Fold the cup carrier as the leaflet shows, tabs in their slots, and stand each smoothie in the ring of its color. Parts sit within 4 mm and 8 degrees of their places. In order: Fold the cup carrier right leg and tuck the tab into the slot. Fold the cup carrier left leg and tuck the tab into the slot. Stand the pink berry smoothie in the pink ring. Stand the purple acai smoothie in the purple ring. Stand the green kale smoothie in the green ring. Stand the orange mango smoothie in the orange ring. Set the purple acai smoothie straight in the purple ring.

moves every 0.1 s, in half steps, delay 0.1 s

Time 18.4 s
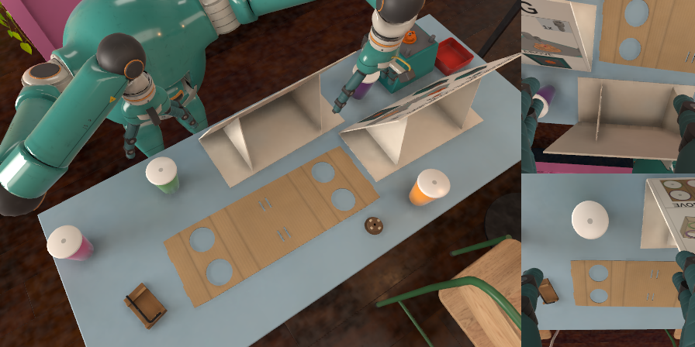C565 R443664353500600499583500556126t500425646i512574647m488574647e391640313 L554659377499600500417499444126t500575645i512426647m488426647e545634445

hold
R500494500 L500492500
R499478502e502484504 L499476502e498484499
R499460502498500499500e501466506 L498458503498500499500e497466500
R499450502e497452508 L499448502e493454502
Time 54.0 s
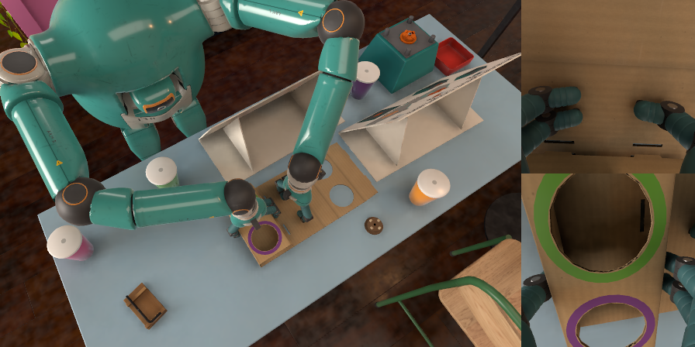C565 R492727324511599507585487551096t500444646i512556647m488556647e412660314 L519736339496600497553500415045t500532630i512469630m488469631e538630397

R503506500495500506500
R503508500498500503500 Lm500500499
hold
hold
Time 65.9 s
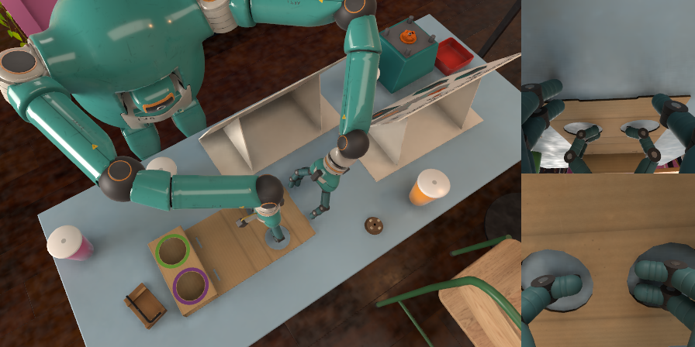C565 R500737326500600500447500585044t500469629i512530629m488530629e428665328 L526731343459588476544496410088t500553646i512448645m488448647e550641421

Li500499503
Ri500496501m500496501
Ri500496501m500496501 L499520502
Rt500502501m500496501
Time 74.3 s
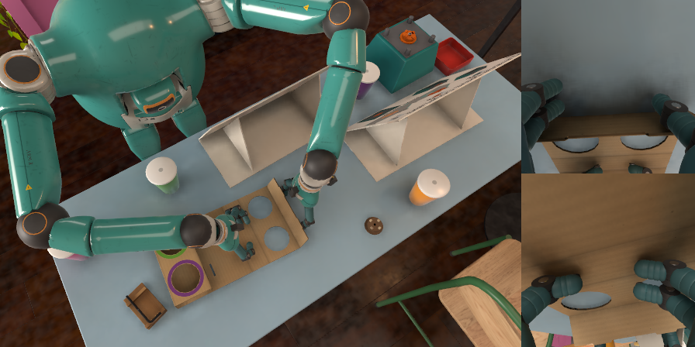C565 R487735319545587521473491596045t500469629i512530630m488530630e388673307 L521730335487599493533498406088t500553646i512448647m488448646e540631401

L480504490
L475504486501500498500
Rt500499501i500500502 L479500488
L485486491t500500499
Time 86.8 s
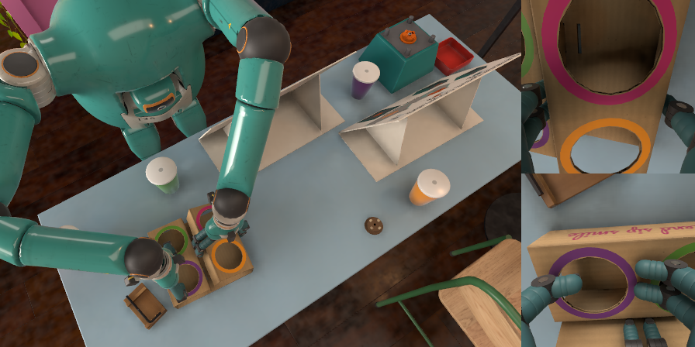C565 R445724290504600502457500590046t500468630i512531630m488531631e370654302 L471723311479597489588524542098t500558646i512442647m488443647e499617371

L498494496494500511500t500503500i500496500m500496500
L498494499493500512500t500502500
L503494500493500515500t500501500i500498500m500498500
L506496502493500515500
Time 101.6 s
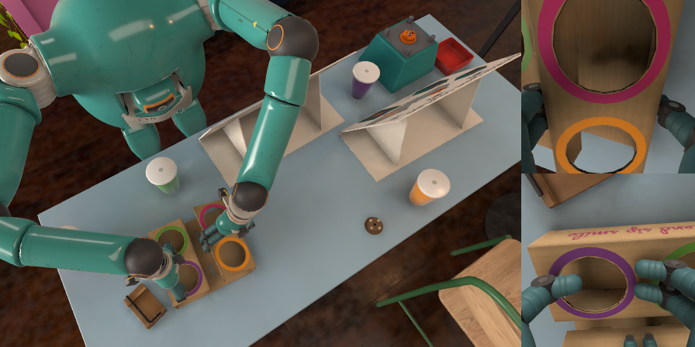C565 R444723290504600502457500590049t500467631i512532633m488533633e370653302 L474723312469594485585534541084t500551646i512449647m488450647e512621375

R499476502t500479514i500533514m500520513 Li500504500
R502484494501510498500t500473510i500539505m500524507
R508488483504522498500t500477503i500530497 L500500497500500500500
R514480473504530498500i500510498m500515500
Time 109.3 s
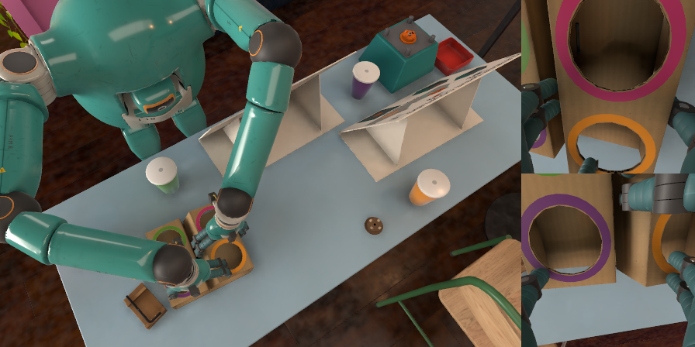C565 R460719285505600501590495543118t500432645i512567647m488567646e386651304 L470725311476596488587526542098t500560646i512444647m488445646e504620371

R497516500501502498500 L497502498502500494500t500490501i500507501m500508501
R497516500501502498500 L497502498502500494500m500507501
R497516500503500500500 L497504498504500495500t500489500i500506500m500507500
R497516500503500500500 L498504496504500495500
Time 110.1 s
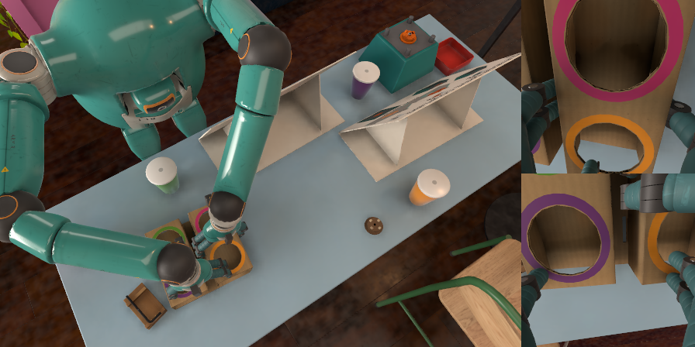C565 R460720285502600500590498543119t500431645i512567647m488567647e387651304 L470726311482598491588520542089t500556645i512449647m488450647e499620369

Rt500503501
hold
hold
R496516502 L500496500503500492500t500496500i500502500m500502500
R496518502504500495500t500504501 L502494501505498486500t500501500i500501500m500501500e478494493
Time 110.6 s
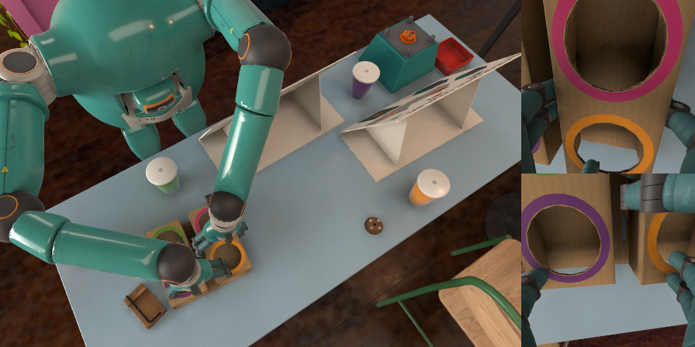C565 R460720285502600500590498543119t500431645i512567647m488567647e387651304 L470726311482598491588520542089t500555646i512449647m488450647e499620369

Rt500504502 L502492501507498485500t500502500i500499500m500499500
Rt500505502m500499501 L503494500507500488500t500503500i500498500m500498500
L500498497505500491500m500499500
L494500495504500495500
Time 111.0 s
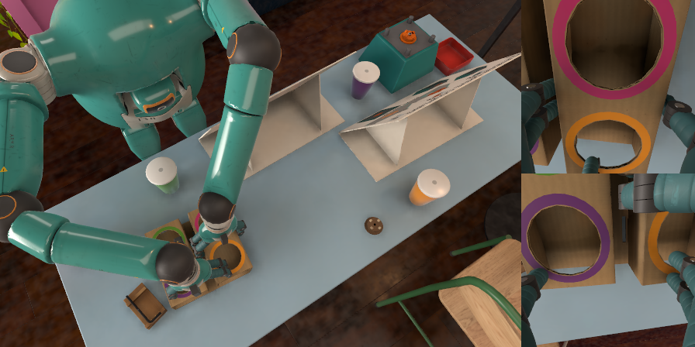C565 R460719285503600500590497543120t500431645i512567647m488567647e387651304 L470724311492600495590509543093t500557646i512447647m488447647e494619368

Rt500505502m500499500 L491500495504500495500
R497518500 L491500495i500501500
Rt500506502 L494500495t500498500m500502500
L495500496501500498500
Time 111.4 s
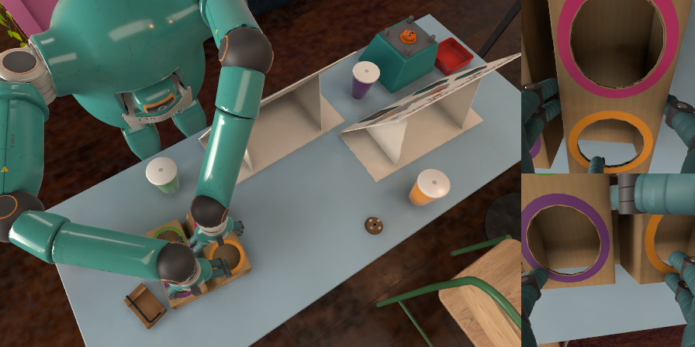C565 R460720285502600500590498543119t500431645i512567647m488566647e387651304 L469724311495600497590505544096t500560645i512446647m488446646e491619367

Lt500497500i500502500
Rm500502499 L500500497
R497518500505500494500 Li500502501m500502501
Rt500506501 Lt500496501
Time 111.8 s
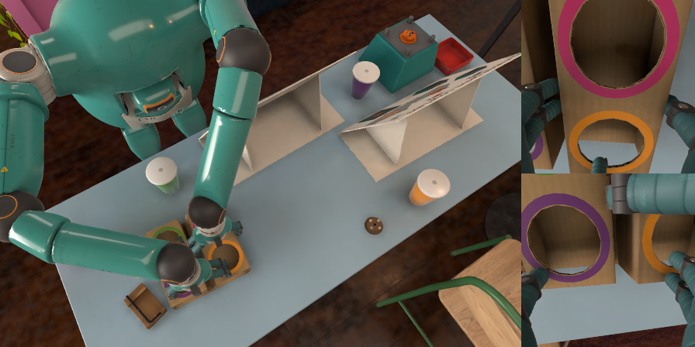C565 R459719285502600500590498543119t500431645i512567647m488566647e387651304 L468724310496600498590505544096t500560645i512446647m488447646e490619367

Rt500507502
hold
Rt500507502 L498502496t500494501i500501500m500502500
L495502496t500491501i500503500m500505500
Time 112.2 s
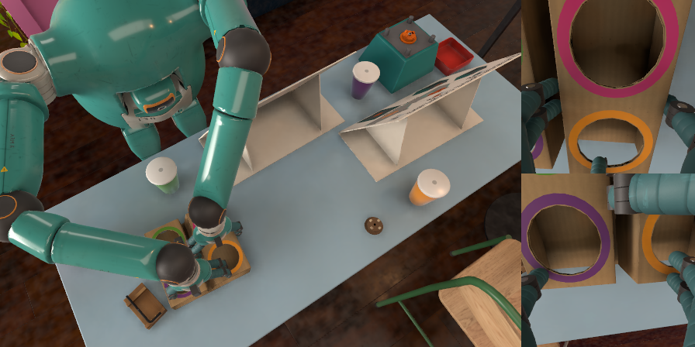C565 R459720285502600500590498543119t500431645i512567647m488568646e387651304 L468724310496600498590505544095t500559646i512446648m488446647e490619367

L494500495t500488501i500506500m500507500
R499520502504500498500 L495502496501500496500
R499520502503500500500t500508502 Lt500490500i500504500
R499522502503500500500m500499501 L496502495502500497500t500493500i500501500m500503500
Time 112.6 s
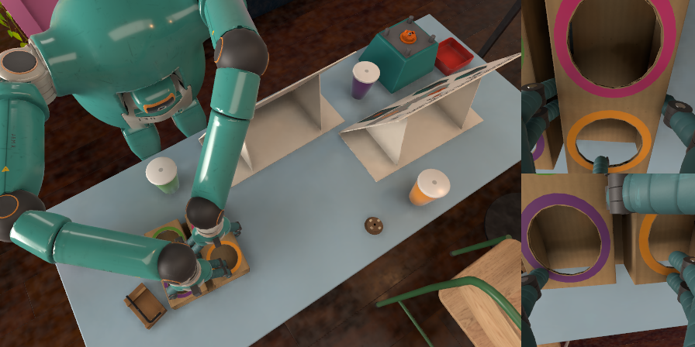C565 R459720285501600500590499543119t500431645i512567647m488568646e388651304 L468724310497600498590503544091t500557646i512448647m488448647e489619366

R499522502502500501500 L496502495502500497500t500495500m500501500
Lt500496500i500499500
Lt500497500m500499500
Li500498499
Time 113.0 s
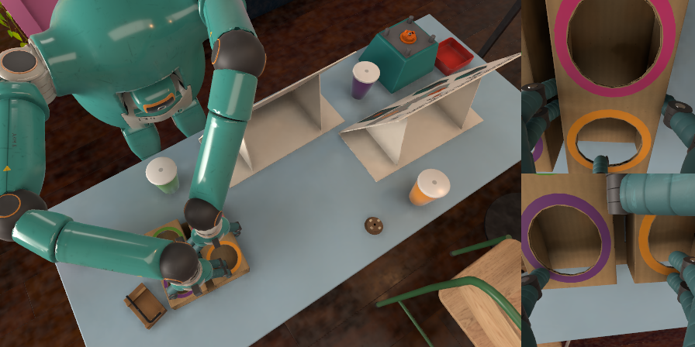C565 R459720285500600499590500543118t500432645i512567647m488568646e388651304 L468724310498600499590502544091t500557645i512448647m488449647e488620366

Rm500498501 Lt500498500
Li500497500m500499500
L498498496498500503500i500497500
L500494497494500511500m500498500
L500490497491500518500
Rm500498501 L501488498488500521500
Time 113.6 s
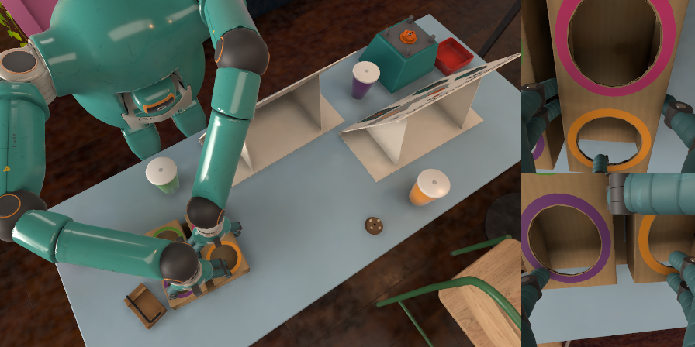C565 R459720285500600499590501543118t500432645i512567647m488568647e389651304 L467724310495600497590506544093t500558645i512447647m488448647e491619367

L501488498488500521500m500498499
L501490498490502520500
L500494497493502515500t500496501m500499500
Rm500498500 Lt500494501
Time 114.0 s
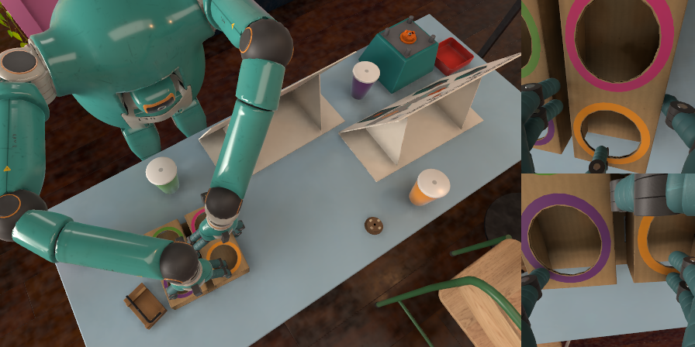C565 R459720285500600499590501543118t500432645i512567647m488567647e389651304 L468721310479597489587524543096t500559645i512446647m488446646e502618371

hold
Lt500492501
Rt500507502
R499520502m500498501 Lt500491501
L498498499t500491501
L506494502505500491500t500490501
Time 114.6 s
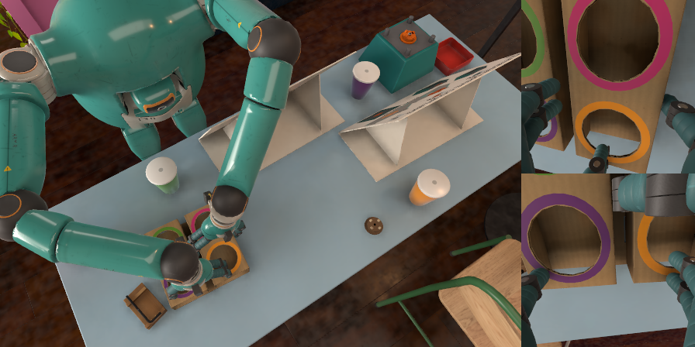C565 R459720285500600499590501543118t500432645i512567647m488567646e389651304 L468721310477596488587526542096t500559645i512445647m488446647e504619372

L515488507509498482500
L520486510513498477500e465478496
Rm500498501 L521490512513498477500t500497500e475488496
L515504507509498485500t500504500e488504493
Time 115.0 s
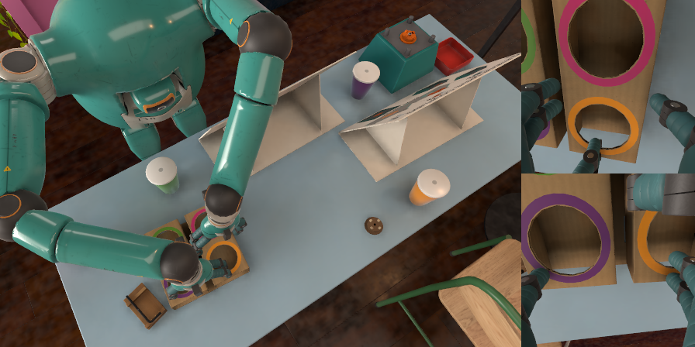C565 R459720285500600499590501543118t500432645i512567647m488567646e389651304 L471719312489599494589513544087t500550646i512445647m488446647e498615371

L507516501t500506500e499512494
L503520500e505516494
L501514498e501506498
L500514500e497504498
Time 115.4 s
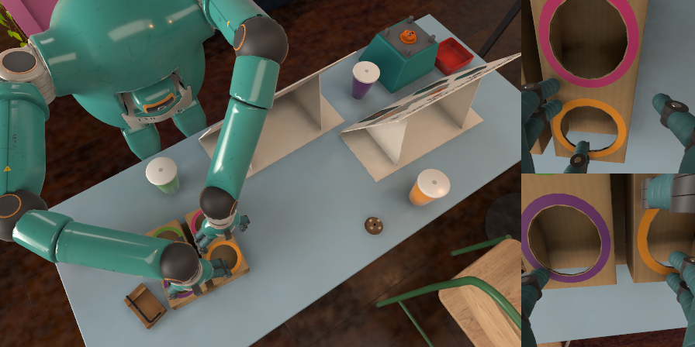C565 R459720285500600499590501543118t500432645i512567647m488567646e389651304 L473720313493600496589507545091t500554646i512445647m488446647e498617370

L500512500501500498500e495504496
hold
hold
R499514502 L500498500t500504500i500496500m500496500
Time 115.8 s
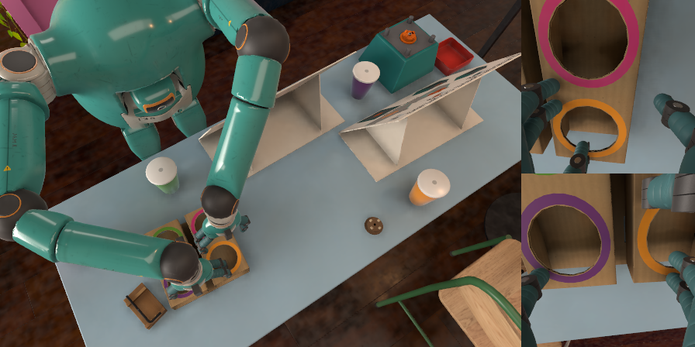C565 R459720285500600499590501543118t500432645i512567647m488567647e389651304 L473720313493600495589509545092t500555646i512445647m488446647e499617371

R499506502 L500480500m500495500
R499496502 L504454501502504497500
R500484503t500506502m500497501 L509434505500508497500i500499500m500499500
R500468503t500503501m500499500 L522430514500514497500t500501499e528466532
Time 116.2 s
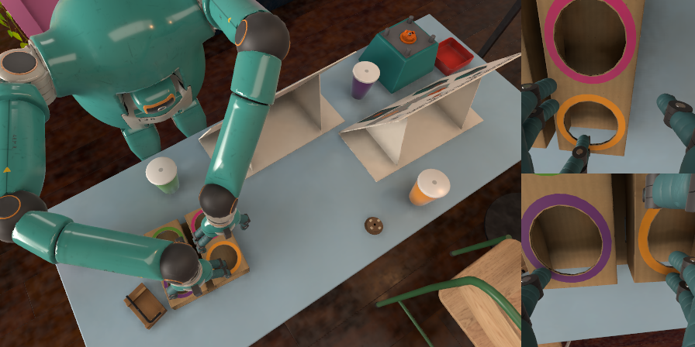C565 R459720285499600500590501543115t500435646i512567647m488566647e388650304 L473716313493600497590507544099t500559646i512442647m488442647e499614372

R499458502t500496499m500501500 L534434521499522494500e542472538
R494454501501498498500t500494498m500502499 L546442526501530493500e551480542
R485456503500496500500 L551450529501534493500e552486543
R472464506500492500500 L555454537501536493500e560492550
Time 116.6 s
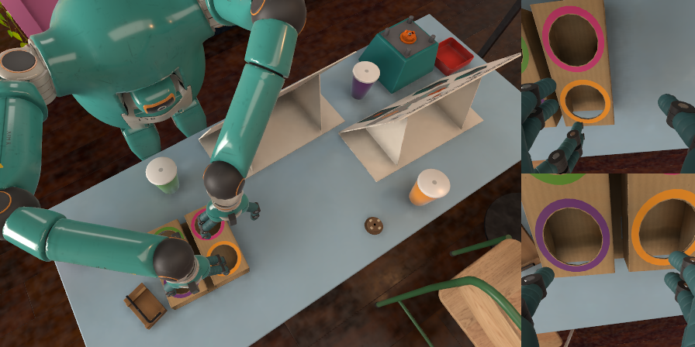C565 R458710285501600500590499544116t500434646i512567647m488566647e386645304 L481700318497600497596504526100t500559645i512442647m488442647e510606383

R461472510500490500500 L558456543499538494500e564494558
R452478513500488500500 L562462548497536498500e561492565
R449482513500486500500e447478497 L565464553498536499500
R447482512502484501500 L565464556498536499500
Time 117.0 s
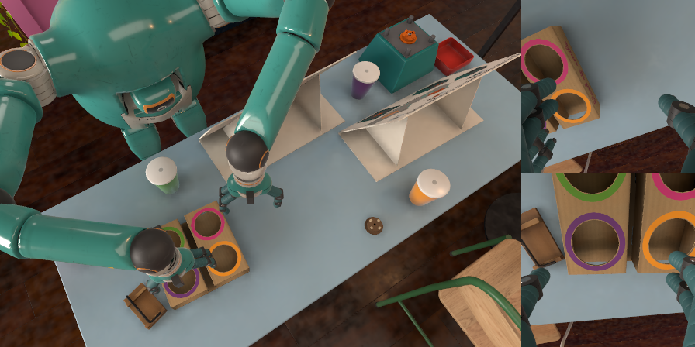C565 R451704288501600500587499550118t500432645i512567647m488567646e378642303 L493691326499600495600501502100t500559645i512442647m488442647e521605393

R446482514502484501500 L565462556497538500500e560510580
R446488514502484501500 L565466556497536500500e560524580
R446490511500486500500 L568464556498536499500
R445492513500486500500 L565464556498536499500
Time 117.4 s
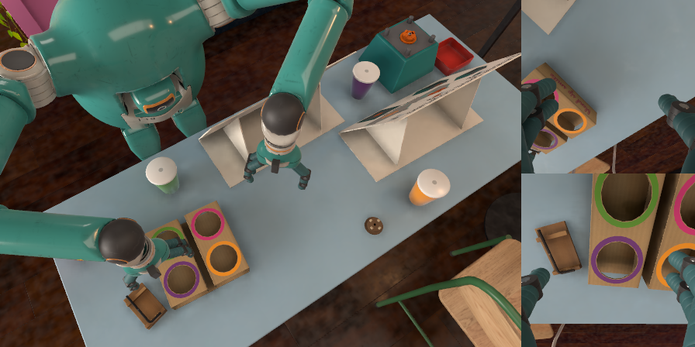C565 R439701291501600500580500560118t500432645i512567647m488567646e366639303 L507683338497600493596501474100t500559645i512442647m488442647e534606410

R443498514502484501500 L563468559499536502500
R443500514502484501500 L565472563499536502500
R446498514500484500500 L566474564499538502500
R445498513500484500500 L565476566499538502500
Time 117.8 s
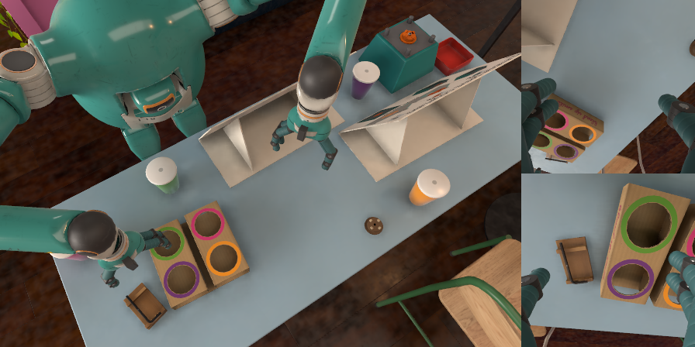C565 R427699294501600500573500569118t500432645i512567647m488567646e353637305 L522676351495600492586500448100t500559645i512442647m488442647e542611428

R443498514502484501500 L566478569500536500500
R443500514502484501500 L566480572500536500500
R443498514500484500500 L564480570499538502500
R443498514500484500500 L564480570499538502500
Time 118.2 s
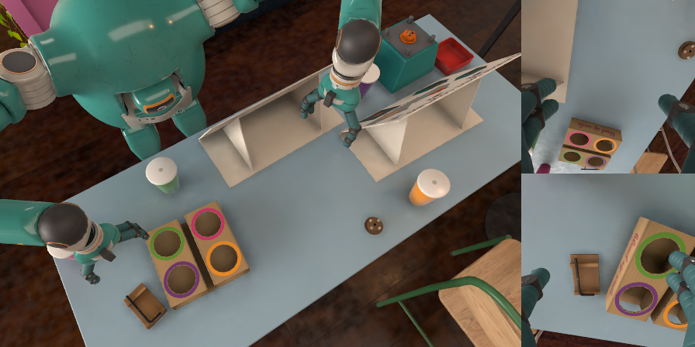C565 R415699297501600500564500577118t500432645i512567647m488567646e341636309 L536671365492599492568500427100t500559645i512442647m488442647e546617445

R443498514499486502500 L566480569499536502500
R445498513500486503500 L567484567500536503500
R445498513502484501500 L570488570500538503500
R445500513500484500500 L571492571502538501500
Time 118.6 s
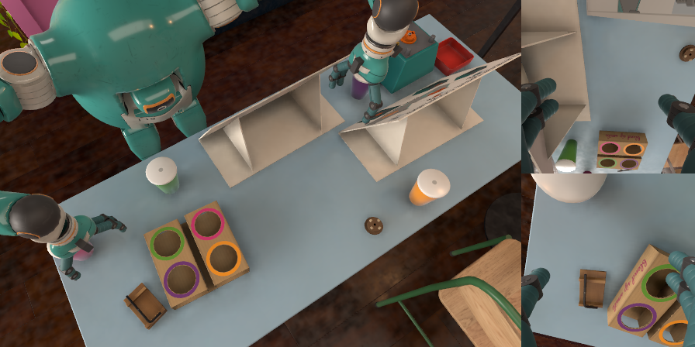C565 R403698301500600500554500584118t500432645i512567647m488567646e330635315 L551666380488599493545499411100t500560645i512442647m488442647e546623457

R446502514500484500500 L571496571502536501500
R443504514500484500500 L569502571500536503500
R443506514500484500500 L563510572500534503500
R446508514500486500500 L551522578500528500500
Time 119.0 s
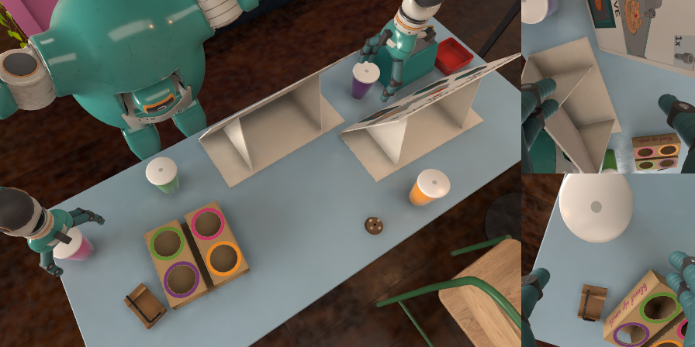C565 R390699304500600500543500590118t500432645i512567647m488567646e319633323 L567665396484599497519500402100t500560645i512442647m488442647e546627464

R449508513502486501500 L539534584500524500500
R456506511502488501500 L528546588502522501500
R467506507500490500500 L520552589502518501500
R482504504 L514560582500514500500
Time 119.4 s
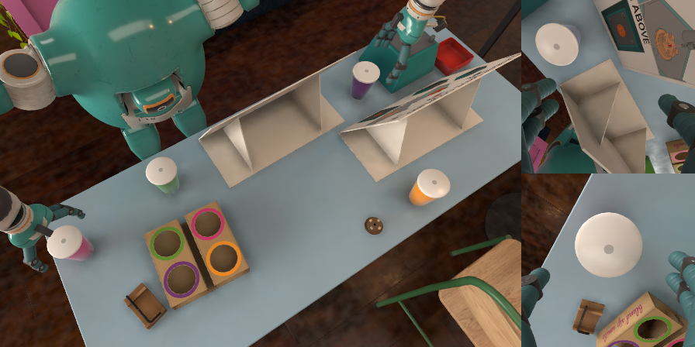C565 R379700307500600500534500594118t500432645i512567647m488567646e310631332 L576672413483599500499499400100t500560645i512442647m488442647e543632473

L509568573500510500500e476532550
L502578560502508501500e476530544
L494584546e479528537
L491576534
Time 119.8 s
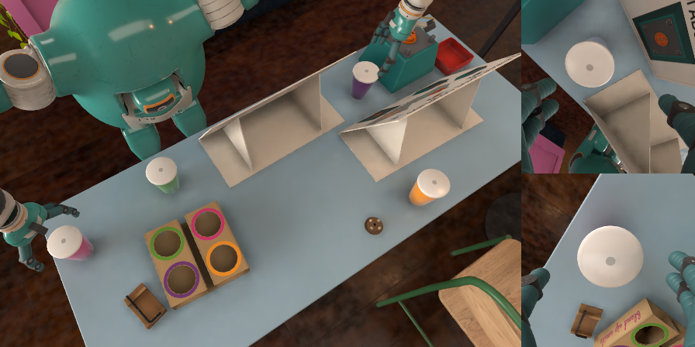C565 R377700308500600500531500595118t500432645i512567647m488567646e309630335 L579687430482598501491499400100t500560645i512442647m488442647e538639484

L493558522
L496532512
hold
L500500500
